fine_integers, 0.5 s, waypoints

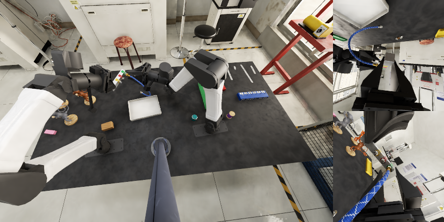R 356 99 199, 37 92 15, 17 -22 96, 35. L 305 190 190, 63 -45 -63, 63 77 7, 21. Camera -98 -11 625, 45 -8 -89, -18 -98 0
35623,9879,19924,6071,18896,23012,3480,30502,19016,19020,8001,21233,-2829,2147

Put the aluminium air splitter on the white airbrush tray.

35376,9826,20072,631,19350,17820,3482,30504,19029,19016,7987,21242,-2822,1147
